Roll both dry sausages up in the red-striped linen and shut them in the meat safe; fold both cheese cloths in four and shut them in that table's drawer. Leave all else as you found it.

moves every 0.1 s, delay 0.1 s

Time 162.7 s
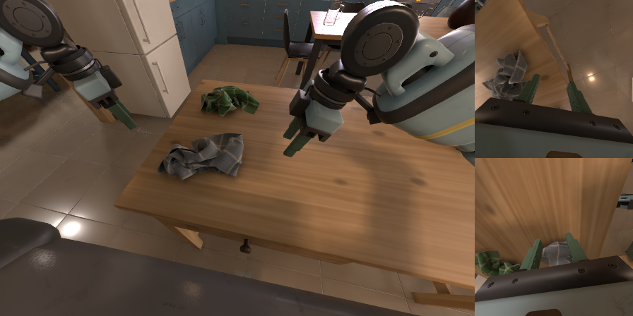C552 R527570313476597505482501402046e602546274 L428567333514598510438501579055e368538277 E510552

R470513497 L515512482498485502494
R469513496500500499500 L516512482498485502500
R469513496500500498496 L516512481498485501494
R470512496 L515512481498485501500
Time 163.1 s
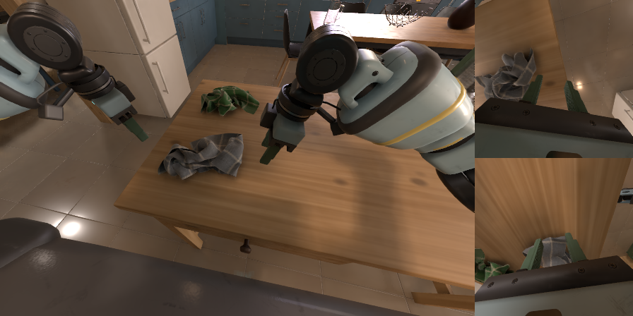C552 R514576311477597504482500402044e592549278 L435573325509599510422501563044e369539278 E510552

R471512496 L514511482498486502495
R475511497499501499500e479501507 L513510485498488502500
R480509498e484500505 L511508488499490501500
R485506498e489501503 L507506491499492501500
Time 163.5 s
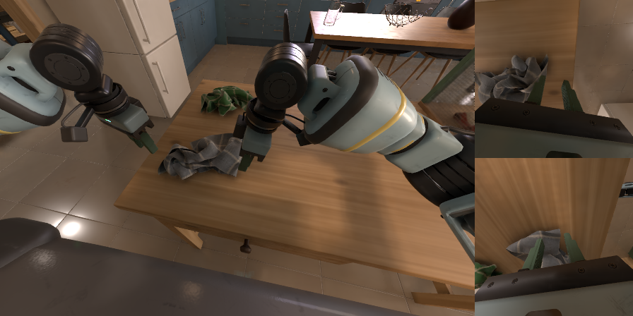C552 R502581310479598504482500402040e582550282 L441577318505599509411500545033e371541280 E510552

R490504498 L505504494499495501500
L503502497
R499501500
hold
